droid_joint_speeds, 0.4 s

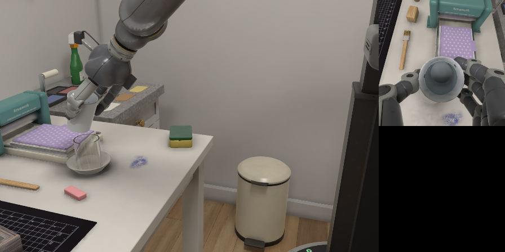R joints 41 59 -38 89 -125 -9 -102, 286 -737 165, -5 -64 -76, -100 0 6, 61, tips 0 -44 176, 30 29 178, 0 40 178, -30 28 178. Torso joints 819. Camera 1012 -217 448, -88 -30 -37, -33 95 0

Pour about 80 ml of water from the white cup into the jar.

[-0.10, 0.27, -0.23, -0.23, 0.09, -0.04, 0.26, 0.70, 0.000, 0.000, 0.000, 0.000, 0.000, 0.000, 0.000, 0.000, 0.000, 0.000, 0.000, 0.000, 0.000]
